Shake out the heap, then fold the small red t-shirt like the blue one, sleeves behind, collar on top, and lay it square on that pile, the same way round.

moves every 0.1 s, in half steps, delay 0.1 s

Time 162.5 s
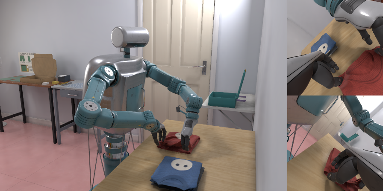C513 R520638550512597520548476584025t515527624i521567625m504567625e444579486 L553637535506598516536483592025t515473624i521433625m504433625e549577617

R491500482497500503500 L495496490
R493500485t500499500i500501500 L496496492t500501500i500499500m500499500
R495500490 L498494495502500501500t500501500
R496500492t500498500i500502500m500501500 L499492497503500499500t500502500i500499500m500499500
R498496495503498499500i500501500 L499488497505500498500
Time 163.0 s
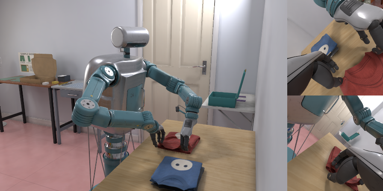C513 R518638546511598519548478585027t515526624i521568625m504568625e442577486 L552636533507598517536482591027t515474624i521432625m504432625e547575615

R499490497506498496500t500498500i500502500m500502500 L500484500t500502500i500498500m500498500
R500484500508500496500i500501500 L500480500504500499500
R500476500508500496500t501498500i500502500m500502500 L500478500505500498500t500502500i500498500m500498500
R503470499508498496500 L501476498505500498500
R501468498508498494500t500498500i500502500m500502500 L500474500505500498500t500502500i500498500m500498500
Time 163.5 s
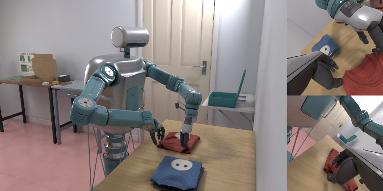C513 R518633546513596525547472584032t515524624i521570625m504570625e440576486 L552630533508597521536477590032t515477624i521430626m504430626e546572613

R503464499508498494500 L502472501504500499500i500499500
R502466501508498496500t500499500 L502472501504500499500
R501478498505500498500 L502482501503500499500
R500492500
hold
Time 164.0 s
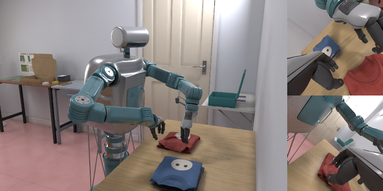C513 R518626546516594530545466583034t515522624i521571625m504572625e438574485 L553625533509597524536474590034t515478624i521429626m504428626e545568611

L500500500
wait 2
R502500501 L501500503 B500499500
R501500503 L502500505 B500498500
R502500507 L502500507 B500497500
R503500510 L501500509 B500496500
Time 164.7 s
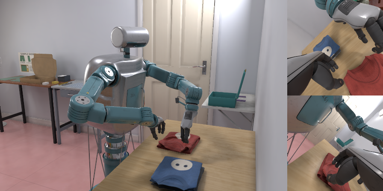C513 R519626546516594530545466582034t515522624i521571625m504572625e438574484 L553625533509597524536474590034t515478624i521429626m504428626e546569612

R503500510 L502500511 B501495500
R502500511e509498499 L504500512 B501494500
R504500514 L506502515 B501493500
R504500518 L505500516 B501492500
R506500519 L506500519 B501491500
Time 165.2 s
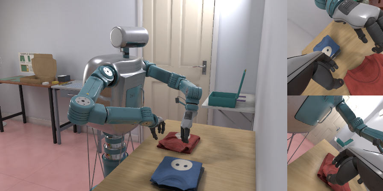C513 R519626546516594530545466583034t515522624i521571625m504572625e440575481 L553625533509597524536474590034t515478624i521429626m504428626e549570613

R506500519 L506500519 B502490500
R505500521 L507500522 B502489500
R507500523 L507500523e521498524 B502489500
R508500526 L506500525e523498527 B501488500
R507500528 L508500526e521500526 B501487500
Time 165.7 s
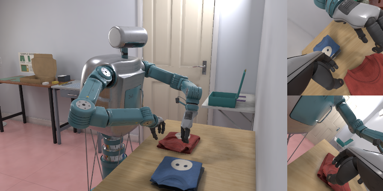C513 R519626546516594530545466583034t515522624i521571625m504572625e442577476 L553625533510597524536474590034t515478624i521429626m504428626e553570613

R507500528 L507500528 B502487500
R509500529 L509500529 B502486500
R510500531 L510502531 B502485500
R509500530 L509500530 B502485500
R508500532 L508500532 B502485500
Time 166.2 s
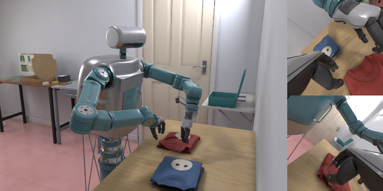C513 R519626546516594530545466583034t515522624i521571625m504572625e445581469 L553625533509597524536474590034t515478624i521429626m504428626e556571614

R510500533 L512500534 B502484500
R510500533 L512500534 B503484500
R510500533 L510500533 B503484500
R511500536e531512509 L509500535 B502483500
R511500536 L511500536 B502483500
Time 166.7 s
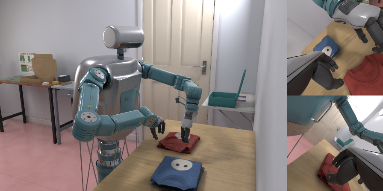C513 R519627546516594530545466582034t515522624i521571625m504572625e450585463 L553625534509597524536474590034t515478624i521429626m504428626e557572614

R509500535 L509500535 B502483500
R509500535 L511500536 B502483500
R509500535 L511500536 B503483500
R509500535 L510500533 B503484500
R512500534 L510500533e510494533 B502484500
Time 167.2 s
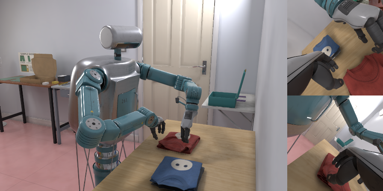C513 R519626546516594530545466583034t515522624i521571625m504572625e455590458 L553625534510597524536474590034t515478624i521429626m504428626e558573614

R510500533 L509500535 B502484501
R508498532 L510500533 B502484501
R510500533 L510502531 B502484500
R510500531 L510500531 B502485500
R509500530 L509498530 B502485500
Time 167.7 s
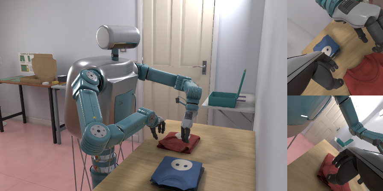C513 R519626547516594530545466583034t515522624i521571625m504572625e459594454 L553625534509597524536474590034t515478624i521429626m504428626e557572614

R509500529 L509500530 B502486500
R507500528 L507500528 B502487500
R507500528 L508500526 B502487500
R506500525 L508500526 B502488500
R507500522 L507500523 B502489500
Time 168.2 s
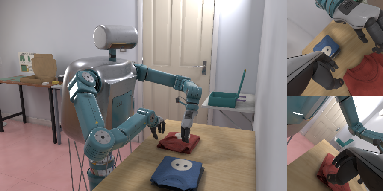C513 R519626547516594530545466583034t515522624i521571625m504572625e463598452 L553625534509597524536474590034t515478624i521429626m504428626e556573614

R507500522 L505500521 B501490500
R505500521 L506500519 B501490500
R504500518 L504500518 B501491500
R505500516 L505500516 B501492500
R506500515 L506500515 B501493500
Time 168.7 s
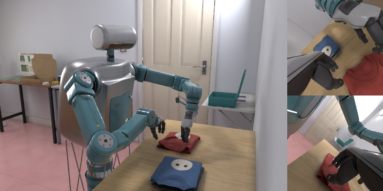C513 R519627547516594530545466583034t515522624i521571625m504572625e465601452 L553625534509597524536474590034t515478624i521429626m504428626e554573614

R504500512 L504500512 B501494500
R503500510 L503500510 B501495500
R501500509 L501500509 B501496500
R502500507 L502500507 B500497500
hold
